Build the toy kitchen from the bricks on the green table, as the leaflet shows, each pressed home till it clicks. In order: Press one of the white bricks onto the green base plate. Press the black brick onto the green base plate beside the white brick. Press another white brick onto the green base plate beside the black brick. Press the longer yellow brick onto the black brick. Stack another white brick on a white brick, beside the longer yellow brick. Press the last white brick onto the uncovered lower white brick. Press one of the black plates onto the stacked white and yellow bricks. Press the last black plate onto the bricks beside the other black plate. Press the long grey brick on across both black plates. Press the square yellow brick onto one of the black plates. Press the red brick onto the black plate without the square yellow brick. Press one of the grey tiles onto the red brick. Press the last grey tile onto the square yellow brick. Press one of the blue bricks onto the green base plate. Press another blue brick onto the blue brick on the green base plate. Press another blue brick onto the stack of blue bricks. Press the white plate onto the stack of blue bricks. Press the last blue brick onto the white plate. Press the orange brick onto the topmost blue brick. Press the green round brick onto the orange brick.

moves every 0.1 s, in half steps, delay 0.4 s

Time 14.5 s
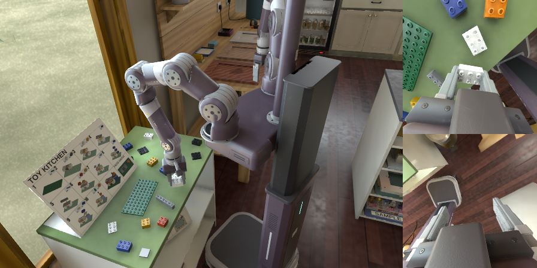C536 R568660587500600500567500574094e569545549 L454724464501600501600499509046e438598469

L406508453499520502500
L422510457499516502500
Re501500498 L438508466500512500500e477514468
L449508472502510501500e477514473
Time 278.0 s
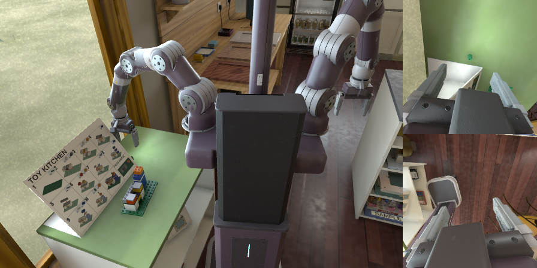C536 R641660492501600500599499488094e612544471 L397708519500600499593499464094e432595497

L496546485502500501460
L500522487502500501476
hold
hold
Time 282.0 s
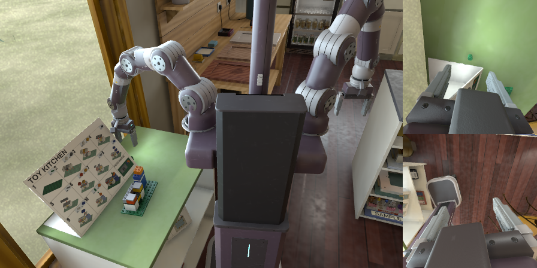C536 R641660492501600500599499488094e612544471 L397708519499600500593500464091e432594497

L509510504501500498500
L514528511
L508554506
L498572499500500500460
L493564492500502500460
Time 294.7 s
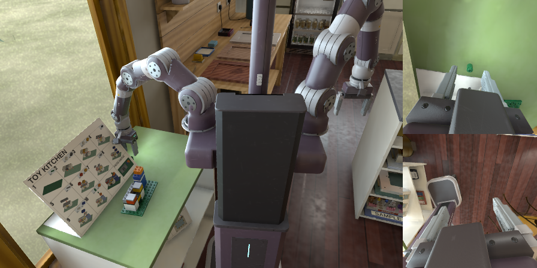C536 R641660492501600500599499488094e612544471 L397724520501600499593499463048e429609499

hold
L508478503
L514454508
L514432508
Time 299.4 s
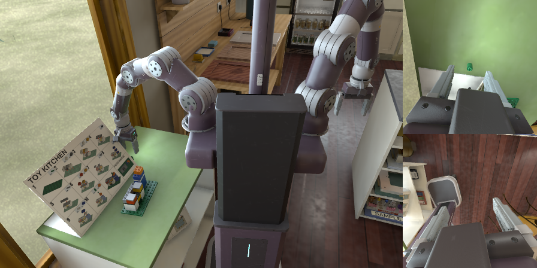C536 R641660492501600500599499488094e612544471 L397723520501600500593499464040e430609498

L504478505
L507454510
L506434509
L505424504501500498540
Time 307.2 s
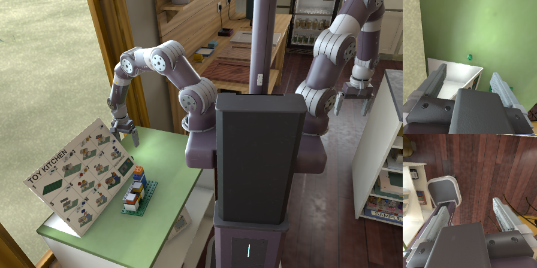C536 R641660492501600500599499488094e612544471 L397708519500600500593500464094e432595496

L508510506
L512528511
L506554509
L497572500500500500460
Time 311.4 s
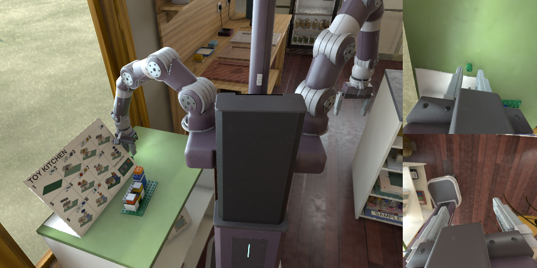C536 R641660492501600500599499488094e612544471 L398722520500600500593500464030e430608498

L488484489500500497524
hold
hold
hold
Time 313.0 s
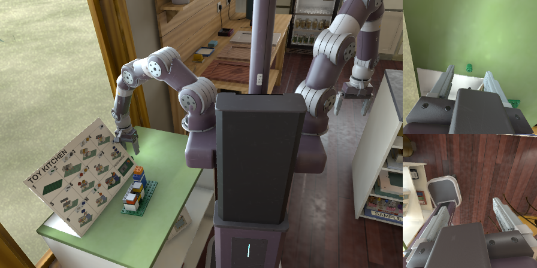C536 R641660492501600500599499488094e612544471 L397724520500600500593500464054e430609499

hold
hold
L505478504
L508454509
L510432507498500499500e518450496
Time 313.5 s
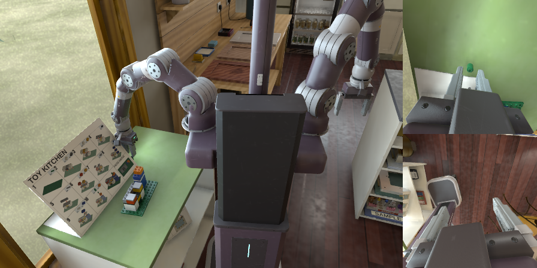C536 R641660492501600500599499488094e612544471 L397725520500600500593500464030e430609498

Re498500499 L507422500498500499540e519440491
L498440493500500500540
L490466487500500500540
L492484491501500498531
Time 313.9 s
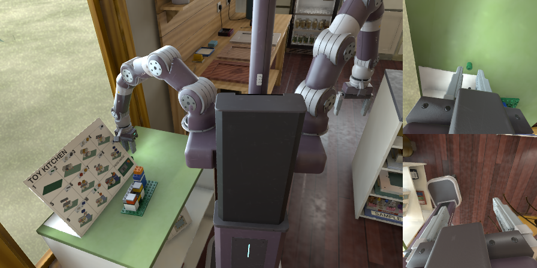C536 R641660492501600500599499488094e612544471 L399717521500600500593500464030e432602498

hold
hold
hold
L501498498
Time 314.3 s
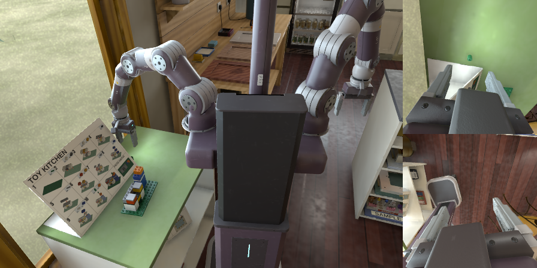C536 R641660492501600500599499488094e612544471 L397708519500600500593500464094e433595496

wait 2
L506512509
L508528516
L503552510497502500500
L498572499498502499460
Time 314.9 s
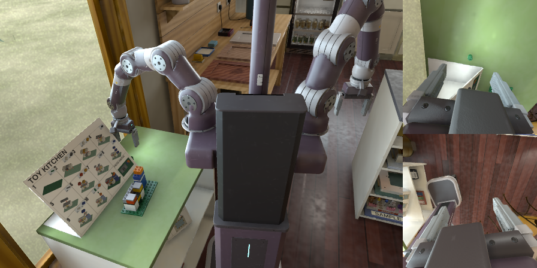C536 R641660492501600500599499488094e612544471 L397708519500600500593500464094e433595496

L496566489502500501460
L495546484502500501460
L500522487502500501475
hold
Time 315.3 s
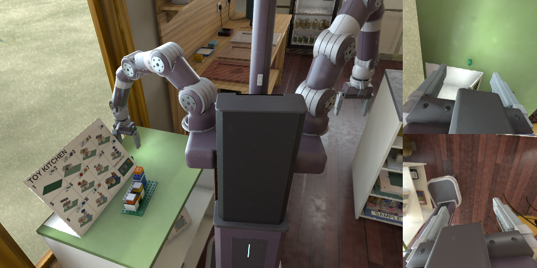C536 R641660492500600500599500488094e612544470 L398717522501600499593499464094e431605499

hold
hold
hold
hold
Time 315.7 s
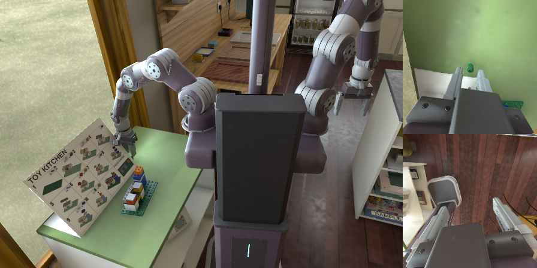C536 R641660492501600500599499488094e612544471 L397725519500600500593500464030e430610498

L506478505
L511454508
L511432508
L506422505498500499540
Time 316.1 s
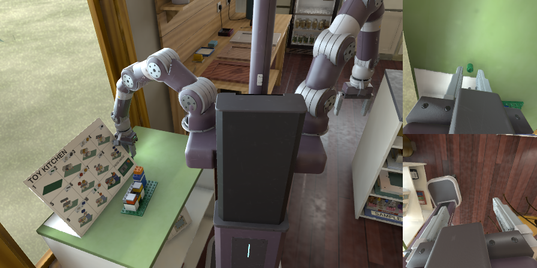C536 R641660492501600500599499488094e612544471 L397725519500600500593500464030e430610498

L498440493498500499540
L488464486500500500540
L490484487500500500531
hold
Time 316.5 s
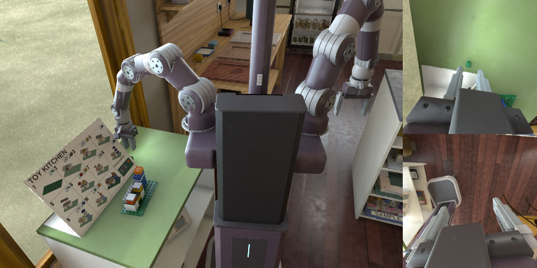C536 R641660492501600500599499488094e612544471 L399714521500600500593500464030e432602498

hold
hold
hold
hold
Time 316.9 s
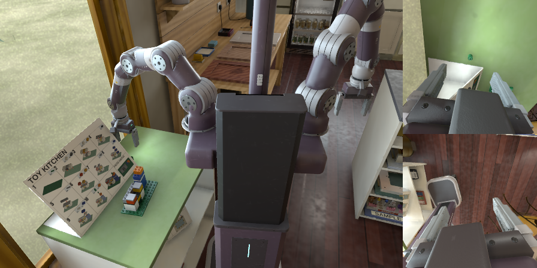C536 R641660492501600500599499488094e612544471 L397708519500600500593500464094e433595496

L507512508
L511528516501500498500
L507554510
L500574500500500500460
L494566491500500500460
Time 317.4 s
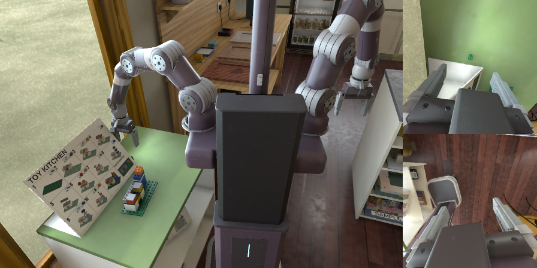C536 R641660492501600500599500488094e612544471 L398709520500600499593500464094e433596497

L492544484502500501460
L494520488502500501472
hold
hold
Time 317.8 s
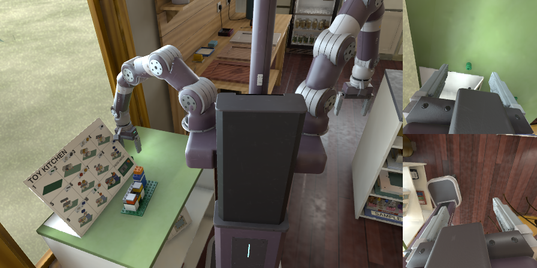C536 R641660492500600500599500488094e612544471 L398721521501600499593499464073e431605499

hold
hold
hold
L508478503
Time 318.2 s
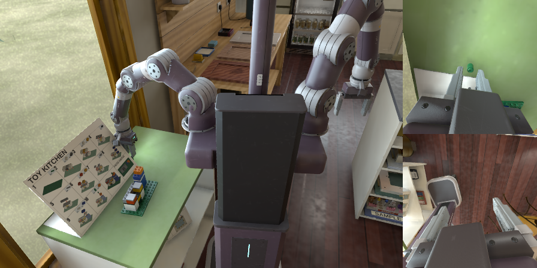C536 R641660492501600500599500488094e612544471 L397725519501600500593499464030e430610498

L514454508
L511432508
L506424505500500500540
L496440495500500500540
L488464486498500499540
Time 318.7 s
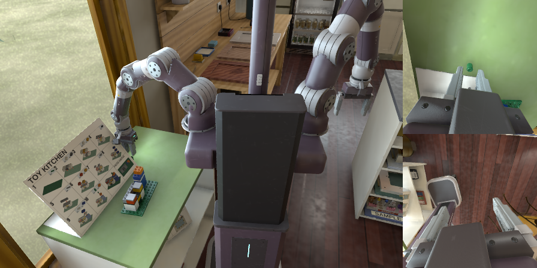C536 R641660492501600500599499488094e612544471 L398721521500600500593500464030e431605499

L490484487498500499531
hold
hold
hold
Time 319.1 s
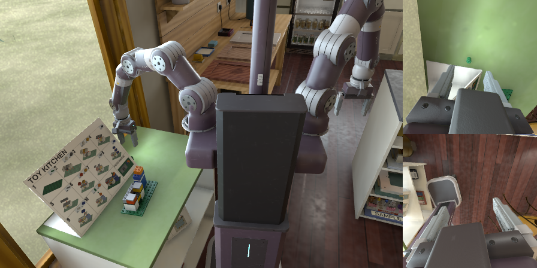C536 R641660492500600500599500488094e612544471 L398708520500600500593500464072e433595497

hold
hold
L508510506
L514528511
L508554506
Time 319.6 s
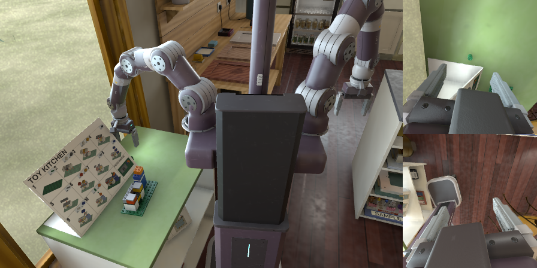C536 R641660492501600500599499488094e612544471 L397708519500600499593499464094e432595497

L498572499502500501460
L492564491502498501460
L491546488502500501460
L496522492502500501476
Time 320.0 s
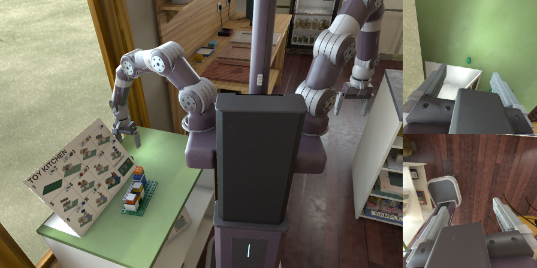C536 R641660492500600500599500488094e612544470 L399714521500600499593499464094e432600499

hold
hold
L501498498500500500500
hold
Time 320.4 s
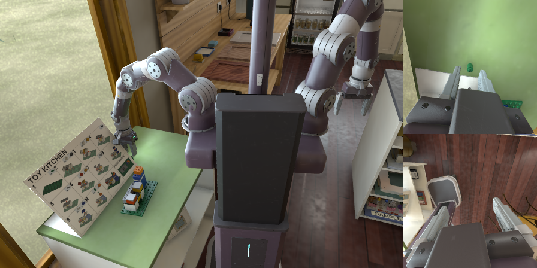C536 R641660492501600500599499488094e612544471 L397725520500600500593500464030e430610498

hold
L508478503
L512456507
L512434507
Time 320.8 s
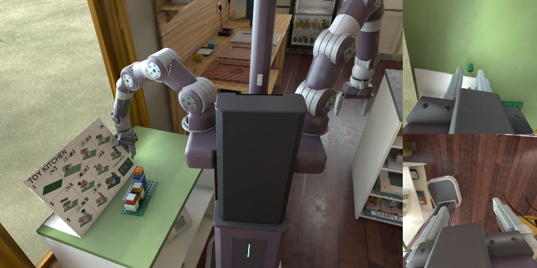C536 R641660492501600500599500488094e612544471 L397725520500600500593500464030e430610498

L510424503500500500540
L496436495500500500540
L486462489500500497540
L487484490500500497531
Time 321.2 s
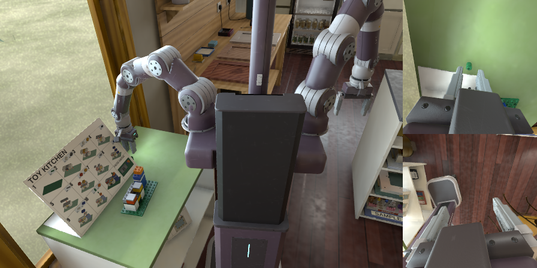C536 R641660492501600500599499488094e612544471 L399717521500600500593500464030e432602498

hold
hold
hold
hold
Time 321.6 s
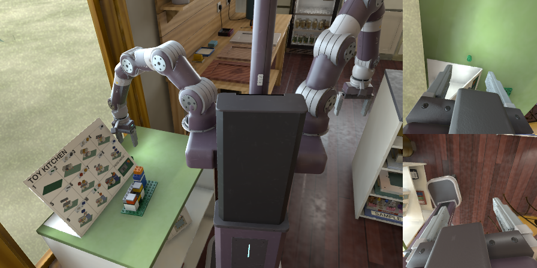C536 R641660492501600500599500488094e612544471 L397708520500600500593500465094e432595496

hold
L501498498
hold
hold
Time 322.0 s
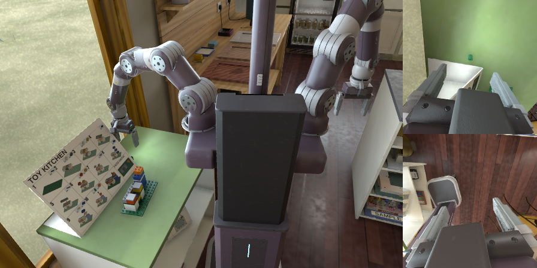C536 R641660492501600500599499488094e612544471 L397708520500600500593500464094e432595496

L508510506
L510528513
L506554509
L497572500499502502460
L494564491500502503460
L494544485502500501460
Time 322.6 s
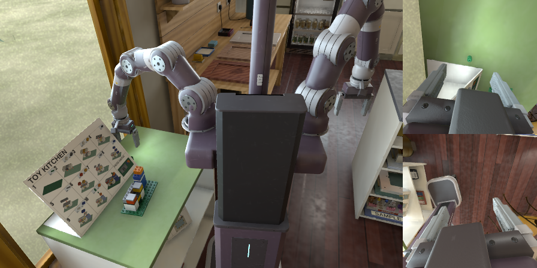C536 R641660492500600500599500488094e612544471 L398711521500600500593500464094e432597498

L497522488502500501476
hold
L501498498500500500500
hold
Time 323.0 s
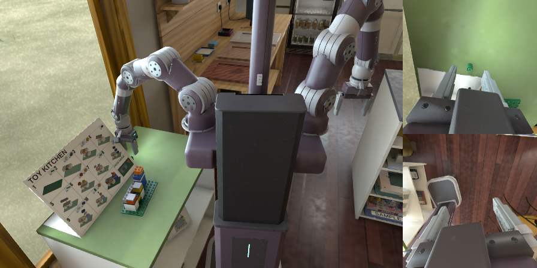C536 R641660492501600500599499488094e612544471 L397724520500600500593500464033e430609499

hold
L508478503
L514456508e518466499
Re500502500 L513434510e521446498
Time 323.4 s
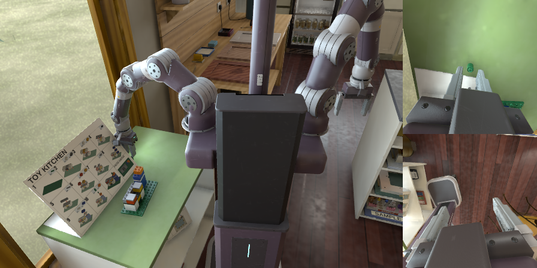C536 R641660492501600500599500488094e612544471 L397725519500600500593500464030e429610498

L506422505500500500540
L496438495500500500540
L488464486498500499540
L488484489500500497531
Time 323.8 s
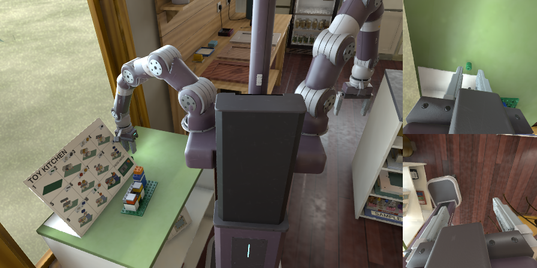C536 R641660492501600500599499488094e612544471 L399719521500600500593500464030e431606498

hold
L500498497500500500500
hold
hold
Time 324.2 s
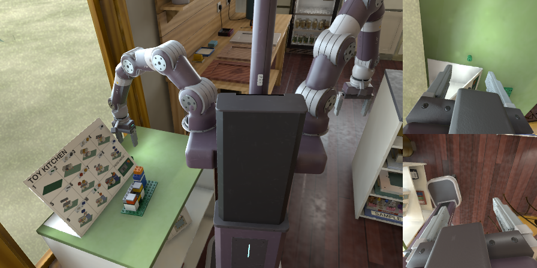C536 R641660492501600500599500488094e612544470 L397708520500600500593500464094e433595496

hold
hold
L507512508
L513530517
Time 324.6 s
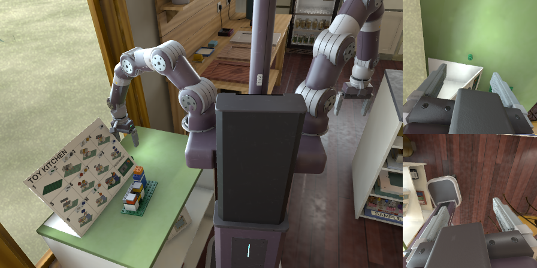C536 R641660492501600500599499488094e612544470 L397708519500600500593500464094e433595496

L506554512
L500572500500500500460
L496564489502500501460
L492544484502500501460
L495520486502500501469
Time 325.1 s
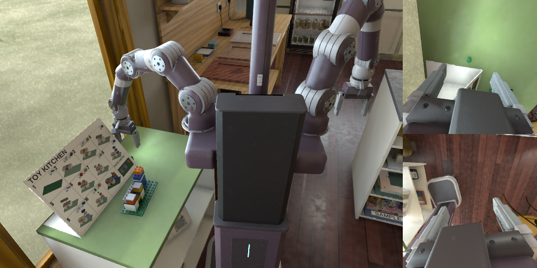C536 R641660492500600500599500488094e612544470 L399712522500600500593500464094e432601499

L499504494
hold
hold
L501498498
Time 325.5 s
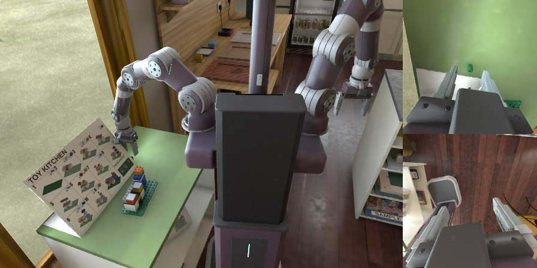C536 R641660492501600500599499488094e612544470 L397725520501600500593499464037e430610498

hold
hold
L506478505
L513454510498500499500
L511432508
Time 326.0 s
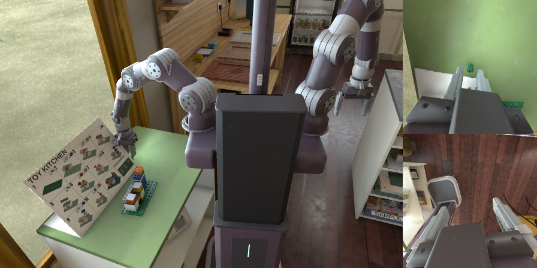C536 R641660492501600500599499488094e612544470 L397725519500600500593500464030e430610498

L508424503500500500540
L498440493500500500540
L488464486500500500540
L488484489500500500534
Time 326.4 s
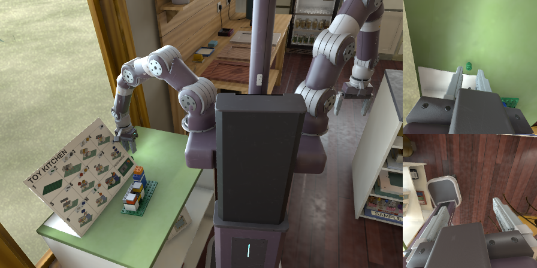C536 R641660492501600500599499488094e612544470 L399717521500600500593500464030e432602498

hold
hold
hold
hold
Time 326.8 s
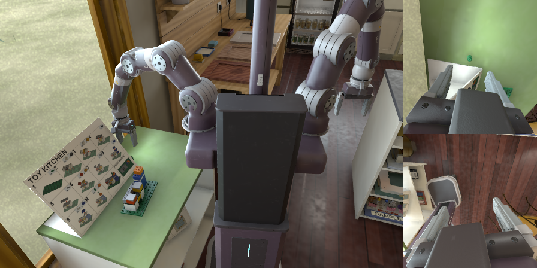C536 R641660492501600500599499488094e612544470 L397708520499600500593501464094e433595496

hold
L507510508
L512528514500500497500
L507554510
L500574500500500500460
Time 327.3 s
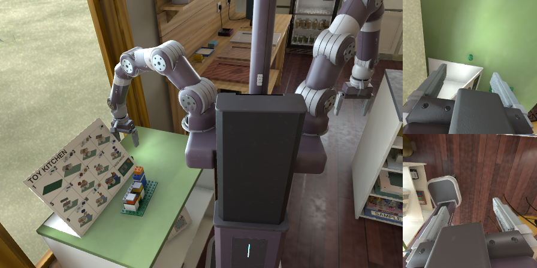C536 R641660492501600500599499488094e612544470 L397708520500600500593500464094e433595496

L494566491502500501460
L492542484502500501460
L494518488502500501476
L499504494
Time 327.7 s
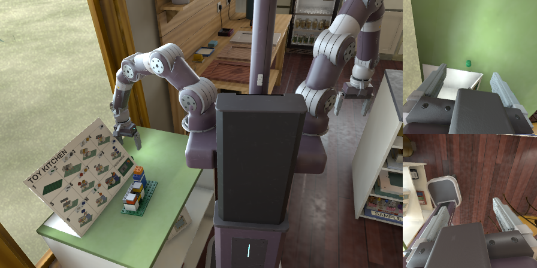C536 R641660492500600500599500488094e612544470 L399717522501600499593499464088e432601499

hold
hold
L506478505499500502500
L513456510
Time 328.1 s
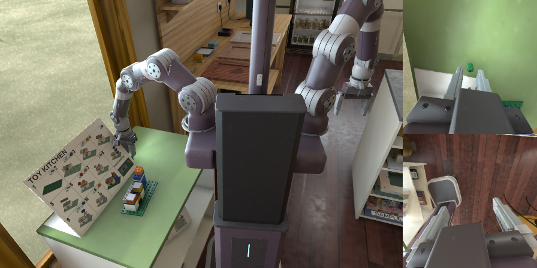C536 R641660492501600500599499488094e612544470 L397725519501600500593499464030e430610498

L512432507
L508422503500500500540
L496440495500500500540
L488464486501500498540
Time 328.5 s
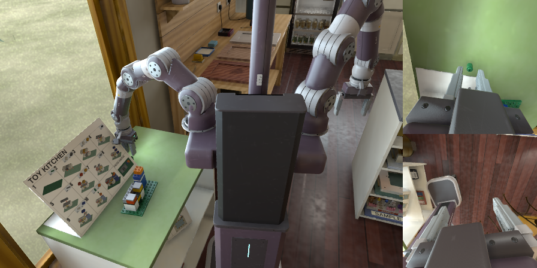C536 R641660492501600500599499488094e612544470 L398721521500600499593500464030e431606499

L490484487500500497524
hold
hold
hold
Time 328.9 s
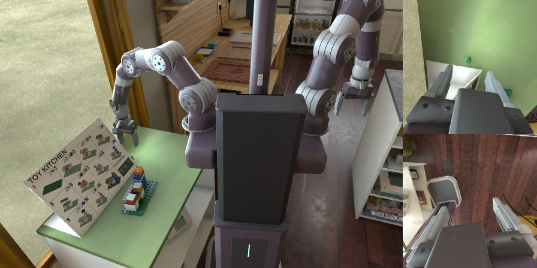C536 R641660492500600500599500488094e612544470 L398708520500600500593500464088e433595497

L506510509502500501500
L508528516
L503554510
L497572500500500500460
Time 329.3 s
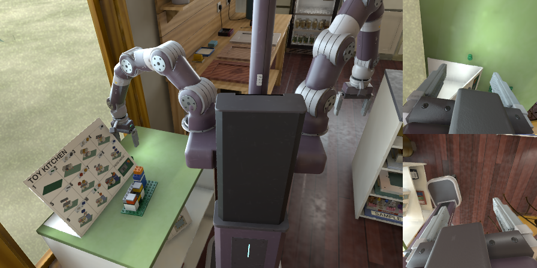C536 R641660492501600500599499488094e612544470 L397708519501600499593499464094e432595496

L496566489500500500460
L497546483502500501460
L498520489502500501475
hold
